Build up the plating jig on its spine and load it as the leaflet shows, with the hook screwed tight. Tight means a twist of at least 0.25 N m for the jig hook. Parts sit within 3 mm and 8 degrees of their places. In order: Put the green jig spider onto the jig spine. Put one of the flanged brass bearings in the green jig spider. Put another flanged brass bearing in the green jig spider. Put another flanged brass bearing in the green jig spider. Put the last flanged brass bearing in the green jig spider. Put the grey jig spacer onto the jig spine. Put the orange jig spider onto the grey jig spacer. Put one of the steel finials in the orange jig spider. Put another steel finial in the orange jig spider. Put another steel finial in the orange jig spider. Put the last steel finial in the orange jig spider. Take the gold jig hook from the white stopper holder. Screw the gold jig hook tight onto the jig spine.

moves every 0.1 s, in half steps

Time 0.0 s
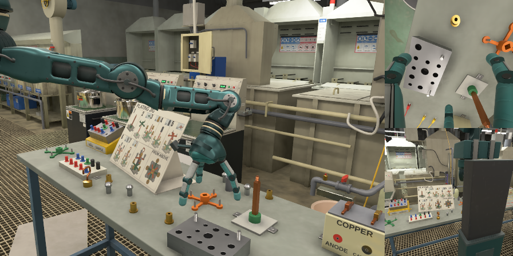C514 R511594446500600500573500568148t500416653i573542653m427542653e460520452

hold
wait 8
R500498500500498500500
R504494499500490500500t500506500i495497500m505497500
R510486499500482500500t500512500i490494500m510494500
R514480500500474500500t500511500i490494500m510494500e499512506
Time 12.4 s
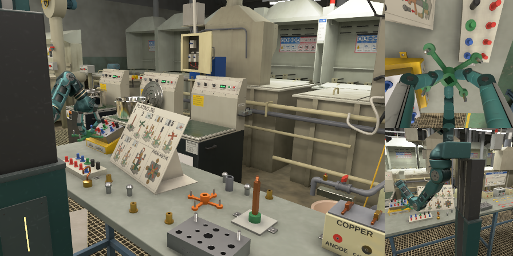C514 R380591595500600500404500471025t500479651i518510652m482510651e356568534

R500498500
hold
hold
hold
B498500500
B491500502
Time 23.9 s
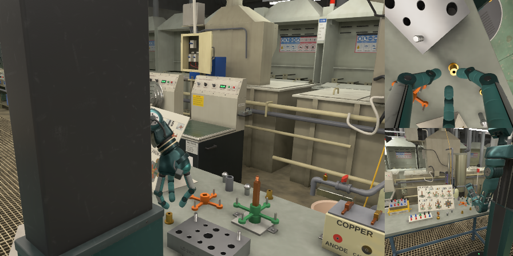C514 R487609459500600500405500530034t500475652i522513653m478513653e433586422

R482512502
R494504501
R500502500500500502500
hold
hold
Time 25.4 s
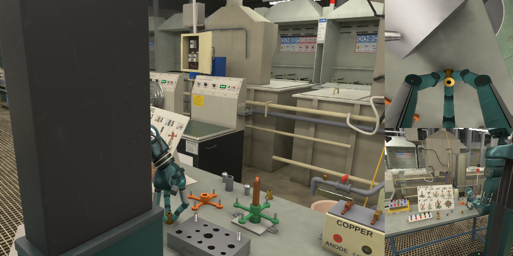C514 R484620459500600499404500529014t500484652i514508652m487508652e428587418

R500498500
R500484500
R504466501502500500500
R525454507
R551448515500498500500
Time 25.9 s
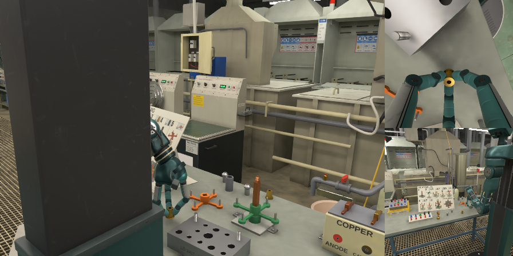C514 R486614460500600500404500529013t500485652i513508652m488507651e431587421

R576452524500496500500
R591460528500494500500
R599468529
R601474527500496498500
R602480525500496498500
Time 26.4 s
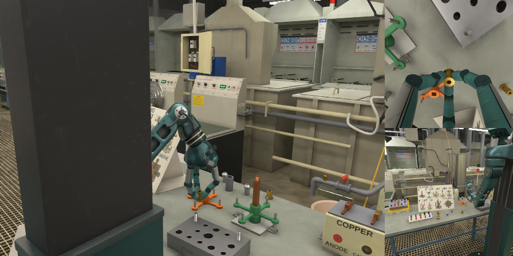C514 R510604467499600500403499525013t500485652i513508652m488507651e449579434

R602486521500496498500
R597490517500496498500
R587494513
R565496509
R546498504
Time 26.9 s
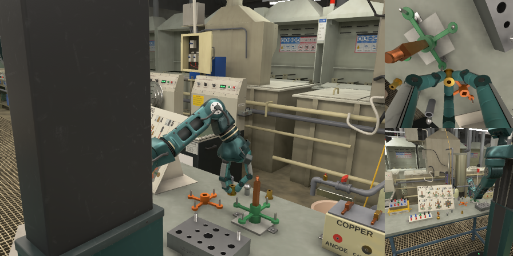C514 R533602471499600500403499523013t500485652i513508652m488507651e466568440

R522498501
R506498499
hold
hold
hold
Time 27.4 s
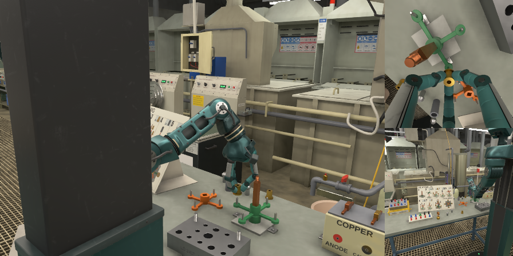C514 R536602471500600500403500523013t500485652i513508652m488507651e467567440

R500506502
R500510502
R500512500m517491490
R500510500
R500510500
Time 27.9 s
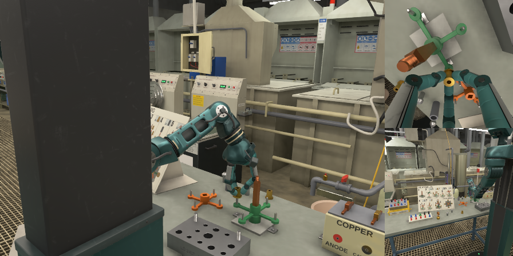C514 R536604471500600500403500523013t500485652i513508652m487507651e467567440

R500510500
R500512500
R500512500
R498510500i482489489m517492490
R498510500m517492490
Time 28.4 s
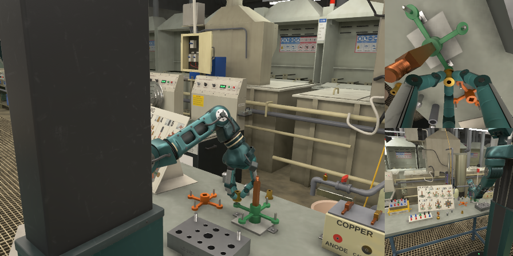C514 R536607471500600500403500523013t500485652i513508652m487507651e466568440

R500512500m517492490
R500512500m517492490
R500510498m517492490
R500510498m517492490
R500510500m517492490
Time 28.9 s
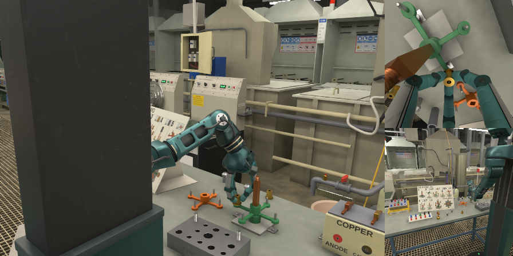C514 R536610471500600500403500523013t500485652i513508652m487507651e466568439

Rm517492490
Rm517492490
Rm517492490
Rm517492490
Rt500508496i489493494m511495495
Rt500501499i498499499m502499499
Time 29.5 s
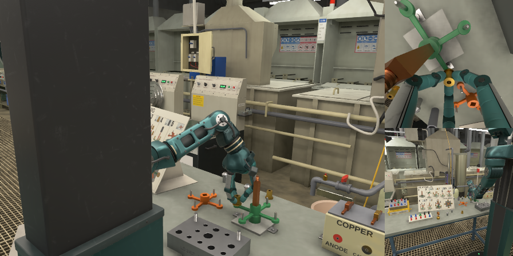C514 R536611471500600500403500523014t500485651i513508652m487507652e466568439

Rt500499500i501500500m499500500
Rt500499500i501501500m499501500
Rt500498500i501501500m499501500
Rt500498500i502501500m498501500
Rt500492500i507504500m493504500
hold
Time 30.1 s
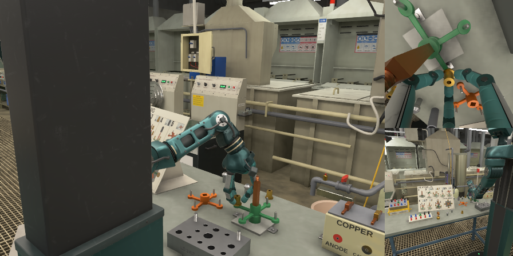C514 R536611471500600500403500523027t500478652i519511652m482510652e466569439

hold
Rm497502500
R500494500
R500480500
R494466501
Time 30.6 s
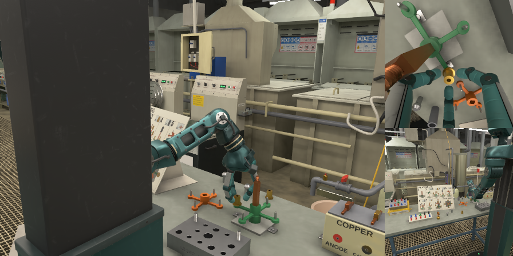C514 R536608471500600500403500523035t500475652i522513652m478513652e466568439

R477456503500496502500
R453458506500492502500
R425470506500488500500
R404486506500486500500
R397496505500484500500
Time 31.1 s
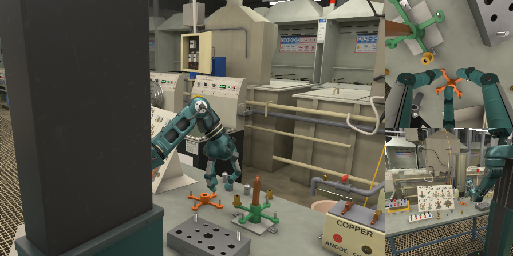C514 R519600473501600500401500514035t500475652i522513652m478513652e458573438

R397504505500484502500
R397508505500484502500
R397512505500486502500
R395514504500486502500
R395514504498486502500
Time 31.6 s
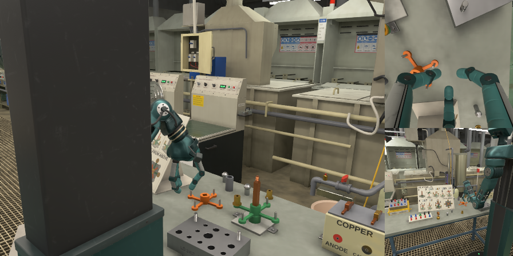C514 R491603474500600500400500500035t500475652i522513652m478513652e441582432

R397514503500484502500
R397516503500484502500
R399518503500486502500
R403520503500486502500
R411520502500488502500
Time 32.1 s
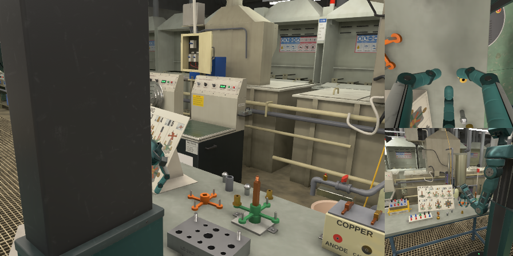C514 R465607474500600500401500486035t500475652i522513652m478513652e427587423

R427520503500490502500
R447516503500492502500
R466512502500494502500
R484506500
hold
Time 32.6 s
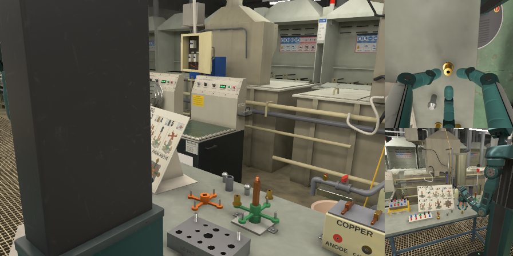C514 R454610475500600500402500481035t500475652i522513652m478513652e423588417

hold
R502512500
R504526501
R502534500
R500534500t500501500i498499500m502499500
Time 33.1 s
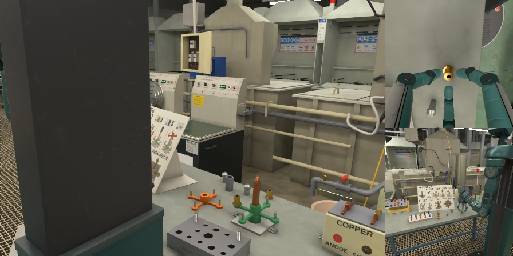C514 R455616475499600500402499481035t500475652i522513652m478513652e422588415

R500530500t500507500i493496500m506496500
R500522500t500510500i490494500m510494500
R500512500t500511500i490494500m510494500
Rt500501500i497498499m503498499
Rt500505497i492495495m508496495
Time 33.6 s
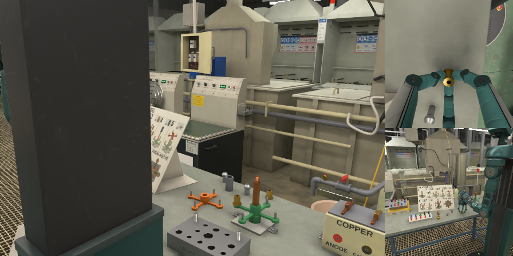C514 R455620475499600500402499481017t500483652i514508653m486508652e422588413

Rt500510494i485491490m514492491
R500498500t500513493i483490489m516491490
R500486500500500498500t500508496i490494494m510494495
R499470504500498498500
R494454515500492498500m509494495
